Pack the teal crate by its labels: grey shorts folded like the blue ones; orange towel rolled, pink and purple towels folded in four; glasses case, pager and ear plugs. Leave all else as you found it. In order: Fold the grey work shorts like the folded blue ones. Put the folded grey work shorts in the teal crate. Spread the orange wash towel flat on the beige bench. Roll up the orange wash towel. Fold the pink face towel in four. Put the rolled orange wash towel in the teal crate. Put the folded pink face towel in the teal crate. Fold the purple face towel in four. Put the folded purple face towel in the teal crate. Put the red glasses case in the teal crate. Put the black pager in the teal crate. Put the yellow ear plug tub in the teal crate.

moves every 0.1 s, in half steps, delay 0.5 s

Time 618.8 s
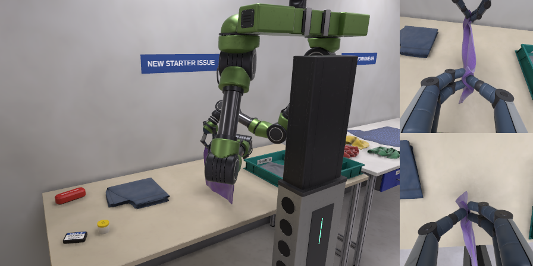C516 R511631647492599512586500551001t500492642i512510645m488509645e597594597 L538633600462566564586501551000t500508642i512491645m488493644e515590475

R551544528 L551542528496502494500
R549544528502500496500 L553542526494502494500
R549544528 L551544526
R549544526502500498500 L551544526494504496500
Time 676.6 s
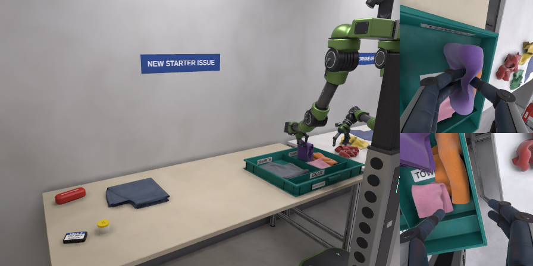C516 R744656738492599514593502537079t500451646i512547647m488547647e767599650 L692665763545584531573446541004t500511643i512491644m488490645e665592661

hold
hold
hold
hold
L494506494502500498500
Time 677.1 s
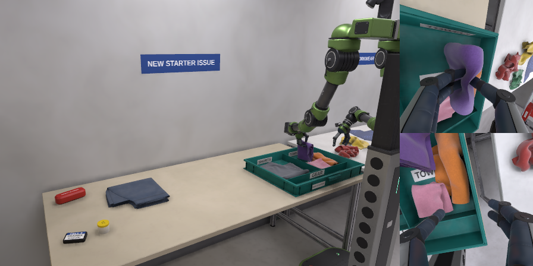C516 R744656738492599514593502537079t500451646i512547647m488547647e767599650 L692665763545584531573445541004t500511643i512491644m488490645e665592661

L490516492502500494500
L488524492504500492500
L488526492504500492500
L486524490
L484520489
L484518487500500500500
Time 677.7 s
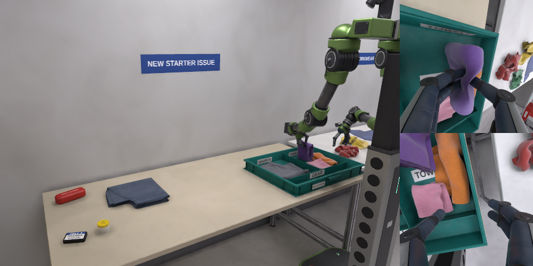C516 R744656738492599514593502537079t500451646i512547647m488547647e767599650 L691666763546583531573445541004t500511643i512491644m488490645e664591662

L484516487
L484514487
L484514487500500502500
L484514487
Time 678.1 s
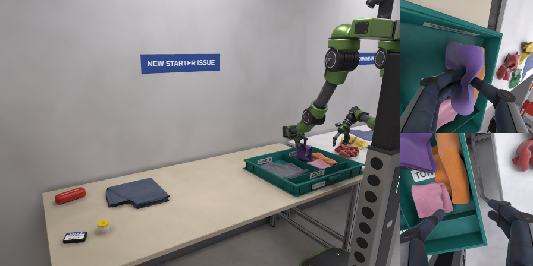C516 R744656738492599514593502537079t500451646i512547647m488547647e767599650 L690670762549581532571442540004t500511643i512491644m488490645e663590664

L484514487498500502500
L484516487496500504500
L484516489496498506500
L484516489494498508500
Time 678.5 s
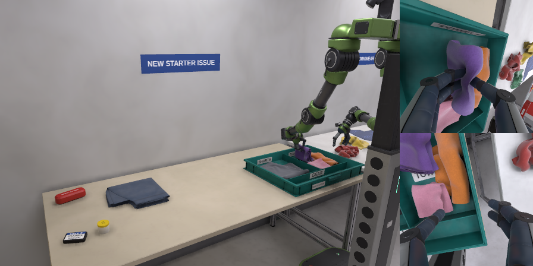C516 R744656738492599514593502537079t500451646i512547647m488547647e767599650 L687673761549581532571442540004t500511643i512491644m488490645e662589665

L486516490494498508500
L486516490494500508500
L486514490494500508500
L484514489494500508500
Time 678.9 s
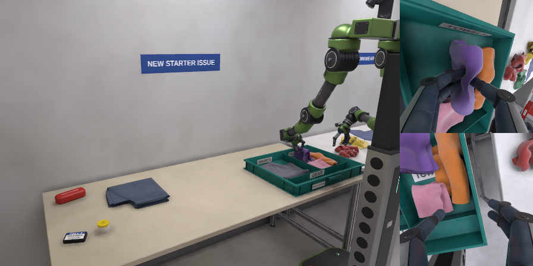C516 R744656738492599514593502537079t500451646i512547647m488547647e767599650 L684676759547583531572444541004t500511643i512491644m488490645e661589666

L486516490492500510500
L488516490492500512500
L492516492490500514500
L494516494489500516500
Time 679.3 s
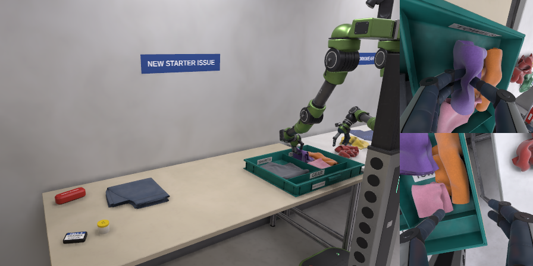C516 R744656738492599514593502537079t500451646i512547647m488547647e767599650 L682678758543585529574448543004t500511643i512491644m488490645e660589666

L494514496489498518500
L494516494489498518500
L494516494489498518500i500511495
L496516494489500518500
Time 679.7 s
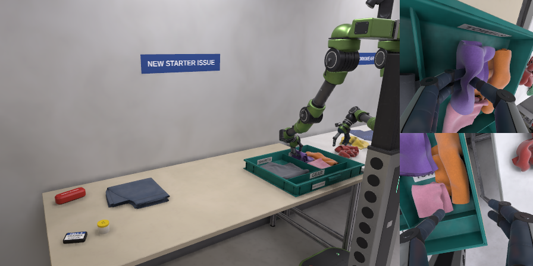C516 R744656738492599514593502537079t500451646i512547647m488547647e767599650 L680681756539589525577454545004t500511643i512491645m488489645e660588667

L496514496491500516500
L496508496494500512500
L496504498
hold
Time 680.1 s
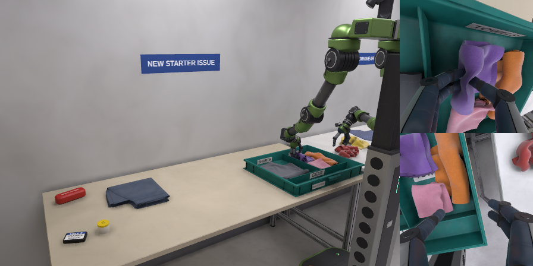C516 R744656738492599514593502537079t500451646i512547647m488547647e767599650 L678685755529594519581466548004t500510643i512490645m488489645e662588667

hold
hold
L502496498496498512500
L502494498491498524500
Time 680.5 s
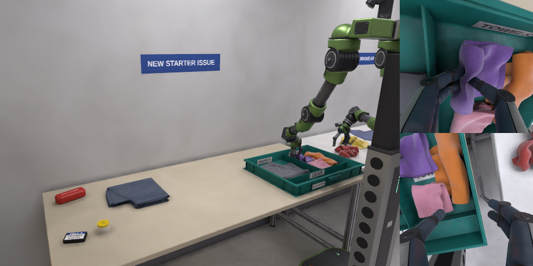C516 R744656738492599514593502537079t500451646i512547647m488547647e767599650 L677687755522596515583474549003t500510643i512490645m488489645e663587668

L504494498487498534500i500512495
L502492498487496538500t500487494i500510496m500512495
L504492498487496540500t500490496i500508497m500509496
L502492500487496540500t500491497i500508497m500508497
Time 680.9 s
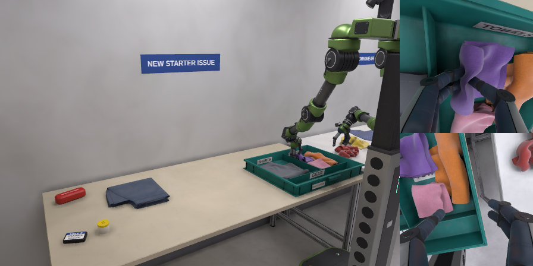C516 R744656738492599514593502537079t500451646i512547647m488547647e767599650 L677687755521597515583474549003t500510643i512490645m488489645e663587669

L502492500487498540500t500495499i500505498m500506498
L502492500485496540500t500503501i500499500m500499500
L502494498485496540500t500508502i500495500m500496500
L502494500487496538500t500509502i500494500m500495500
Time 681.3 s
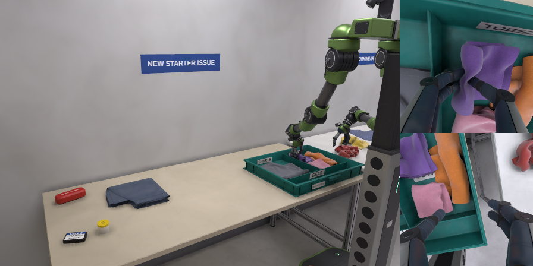C516 R744656738492599514593502537079t500451646i512547647m488547647e767599650 L677686755504600508586493551004t500510642i512489645m488489646e666589667

L498492498491496536500t500516502i500486500m500487500
L494492494495496534500t500508501i500494500m500494500
L492492490497496534500t500510500i500490500m500489500
L490492490499496532500t500503500i500496500m500496500
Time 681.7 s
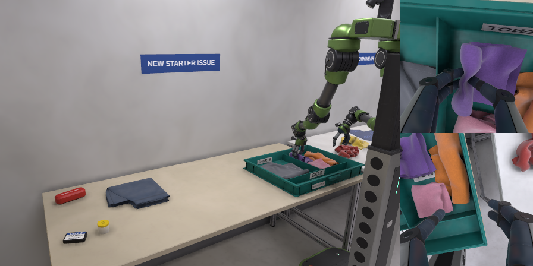C516 R744656738492599514593502537079t500451646i512547647m488547647e767599650 L677685755482598500584516552008t500512643i512487646m488486646e671588668

L486494490499496524500t500510500i500489500m500489500
L484494487497498516500t500504500i500496500m500496500
L480494485496498512500t500509500i500490500m500490500
L478494485496498510500t500503500i500496500m500496500
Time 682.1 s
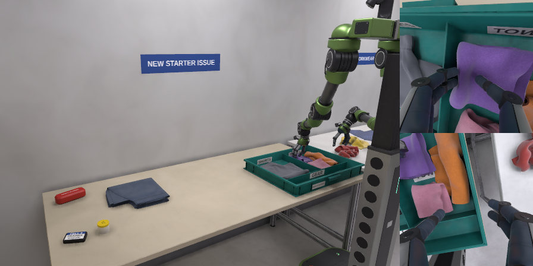C516 R744656738492599514593502537079t500451646i512547647m488547647e767599650 L676684754460592494576537553033t500526646i512476646m488476646e677584673

L478494485496498508500t500507500i500492500m500492500
L478494485496498506500t500504500i500496500m500497500
L478494485496498506500t500506500i500494500m500494500
L480494485496498506500
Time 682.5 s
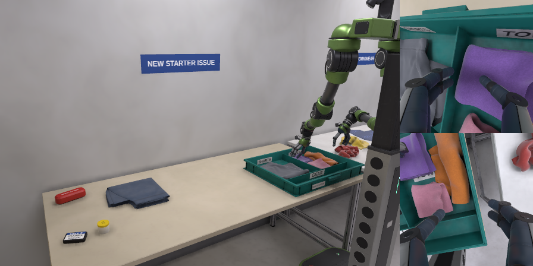C516 R744656738492599514593502537079t500451646i512547647m488547647e767599650 L673684753450586492571546554049t500534646i512468646m488468647e679584673

L484484487498500504500t500504500i500496500m500495500
L486470490t500504500i500496500m500496500
L488460490502502498500
L492456492504502494500
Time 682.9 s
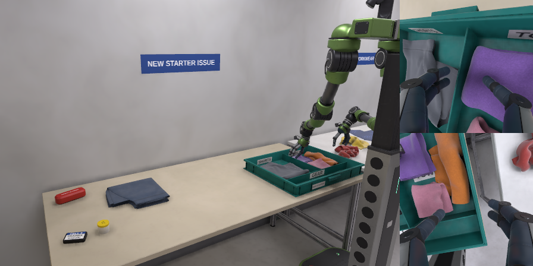C516 R744656738492599514593502537079t500451646i512547647m488547647e767599650 L670683751447584489568550553062t500540646i512461646m488462647e678585672

L504452496506502486500
L516448501509504478500
L524444505511504470500
L526442505513506468500
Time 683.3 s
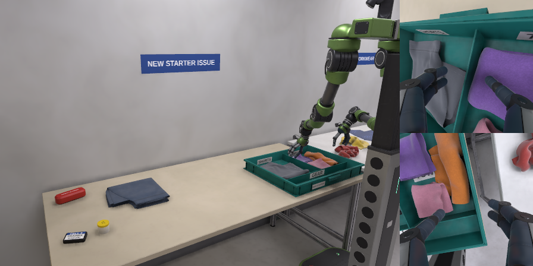C516 R744656738492599514593502537079t500451646i512547647m488547647e767599650 L668680749446583488568552553070t500544646i512457646m488457647e677587670

L528440505513506466500
L528440505513506466500i500499500m500499500
L530440507513506464500
L528446505513506466500
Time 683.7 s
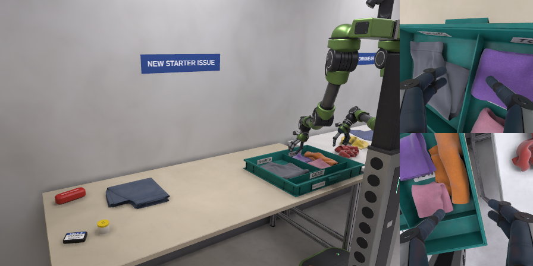C516 R744656738492599514593502537079t500451646i512547647m488547647e767599650 L669672749453588492572544553072t500545646i512456646m488456647e675591662

L520460505511506476500
hold
hold
L500496498500500498500
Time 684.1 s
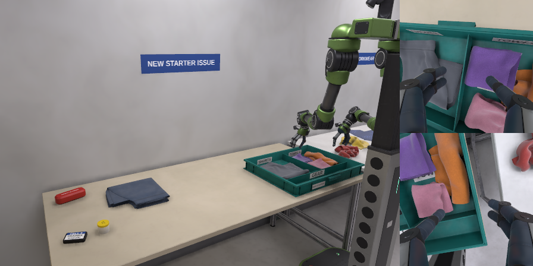C516 R744656738492599514593502537079t500451646i512547647m488547647e767599650 L675662751472596501581523553073t500545646i512456646m488456647e672595655

hold
L500498498
B500501500
L500498498 B500504500
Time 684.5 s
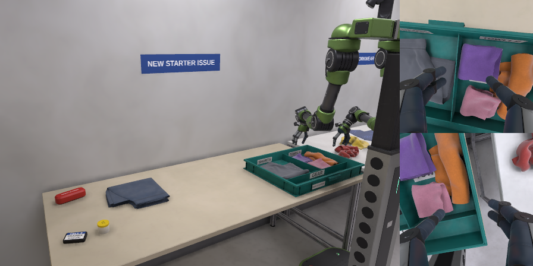C516 R744656738492599514593502537079t500451646i512547647m488547647e767599650 L677658752482598506585512552073t500545646i512455646m488455647e671596653

B500507500
B500511500
B501516500
B501520500
B501523500
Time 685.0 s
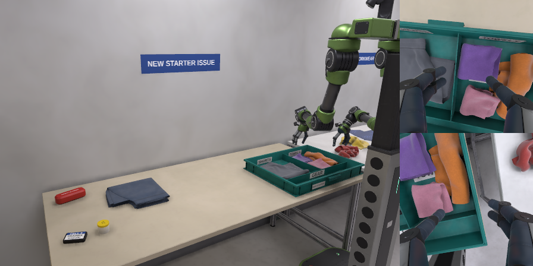C516 R744656738492599514593502537079t500451646i512547647m488547647e767599650 L677657752483598506585512552073t500545646i512455646m488455647e671596653

B501527500
B501530500
B501534500
B501537500
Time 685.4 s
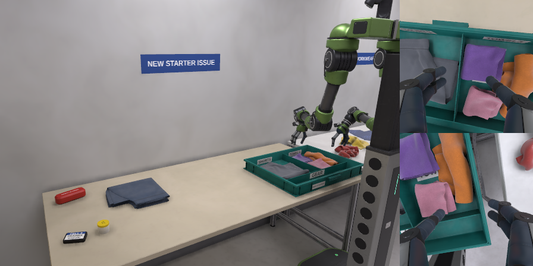C516 R740656736492599513593502537079t500451646i512547647m488547647e763599648 L673657750482598506585512552073t500545646i512455646m488455647e667596651

B501541500
B501544501
B501547501
B501550500
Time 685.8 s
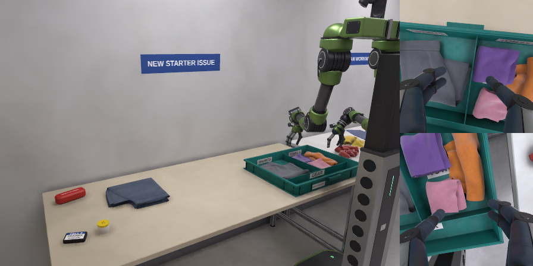C516 R728656729492599513593502537079t500451646i512547647m488547647e749599640 L661657743483598506585512552073t500545646i512455646m488455647e653596643

B502553500
B502555500
B502558500
B501561500
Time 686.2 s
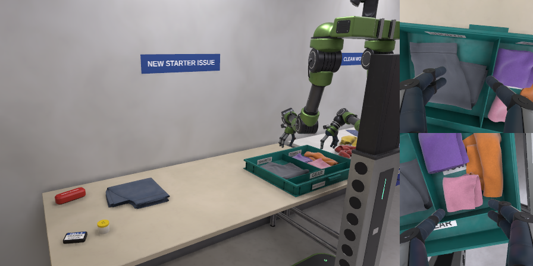C516 R711656720492599514593502537079t500451646i512547647m488547647e732599631 L645657734483598506584512552073t500545646i512455646m488455647e636596634

B502563500
B502564500
B502566500
B502568500
